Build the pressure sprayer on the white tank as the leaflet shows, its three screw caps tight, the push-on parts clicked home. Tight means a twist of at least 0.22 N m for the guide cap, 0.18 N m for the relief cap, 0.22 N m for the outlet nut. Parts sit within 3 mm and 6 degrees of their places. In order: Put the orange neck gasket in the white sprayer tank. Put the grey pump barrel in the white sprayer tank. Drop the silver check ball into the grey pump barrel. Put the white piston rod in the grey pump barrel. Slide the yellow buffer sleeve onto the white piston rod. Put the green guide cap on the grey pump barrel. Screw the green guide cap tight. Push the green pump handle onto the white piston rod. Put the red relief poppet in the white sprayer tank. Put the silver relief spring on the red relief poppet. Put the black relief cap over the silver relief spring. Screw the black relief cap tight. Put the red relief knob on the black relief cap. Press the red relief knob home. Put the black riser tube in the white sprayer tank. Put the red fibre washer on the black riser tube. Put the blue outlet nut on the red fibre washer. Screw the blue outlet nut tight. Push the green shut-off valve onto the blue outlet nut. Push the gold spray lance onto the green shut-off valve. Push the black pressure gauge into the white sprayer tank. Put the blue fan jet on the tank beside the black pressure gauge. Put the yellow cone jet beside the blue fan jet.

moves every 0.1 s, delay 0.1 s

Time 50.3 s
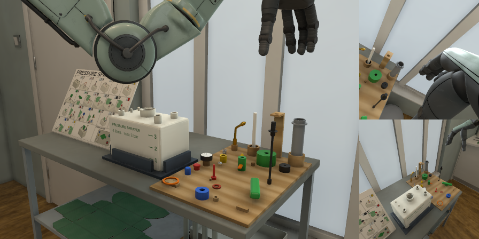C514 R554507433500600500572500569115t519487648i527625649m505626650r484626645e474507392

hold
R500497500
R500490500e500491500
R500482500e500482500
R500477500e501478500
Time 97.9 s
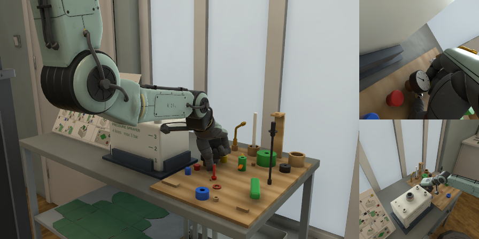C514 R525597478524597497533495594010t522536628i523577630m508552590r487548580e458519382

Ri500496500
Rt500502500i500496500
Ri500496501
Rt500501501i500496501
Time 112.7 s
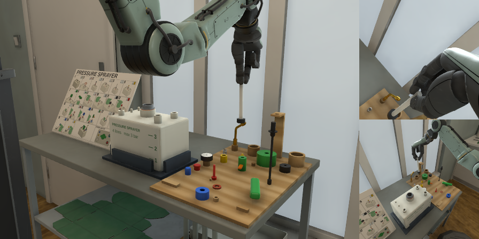C514 R544529498501600501537499593000t519547648i531568650m508564649r487549570e484507409

R460462489499499501500
R455467490499498502500
R450475492r500502499
R447483495500498501500
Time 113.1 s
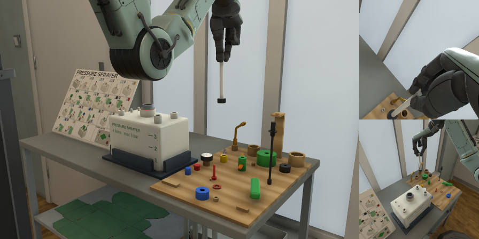C514 R527512493501600501535499594000t519547648i531568650m508564649r487550568e479509409

R445492498500497501500
R443499501499497501500
R443504506499497501500i498493497m500498499
R445506511
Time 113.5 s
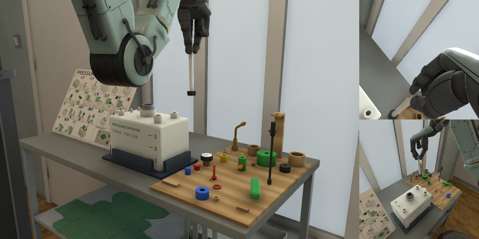C514 R503508492500600501532499595000t519547648i531568650m508564649r487552567e469512407

R448508515500498501500
R451508518
R461508516
R473506512500499500500
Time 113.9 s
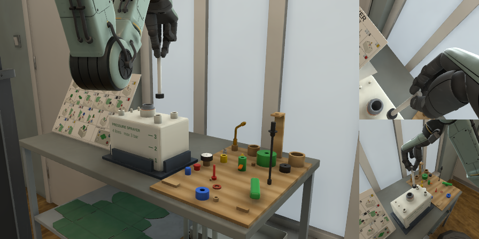C514 R479511498500600501530499596000t519547648i531568650m508564649r487552567e460513407

R486503506
hold
hold
R501500500501500501500
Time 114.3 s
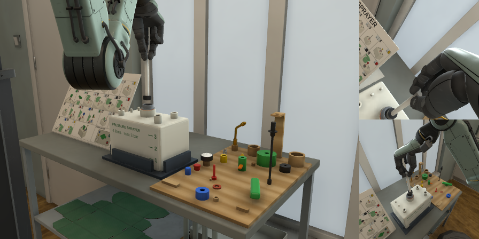C514 R472513501500600501529499596000t519547648i531568650m508564649r487552567e457513408

hold
hold
R500505497503500500500
R500509494506500500500
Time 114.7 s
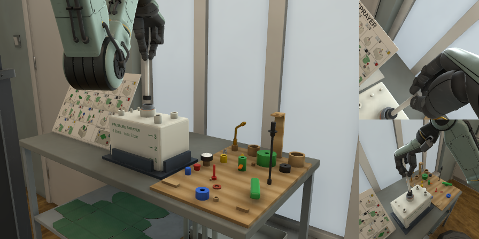C514 R472513501500600501529499596000t519547648i531568650m508564649r487552567e457513407

R500509495
R500507497502500500500t502508498i498492498
R500507500
R500506501
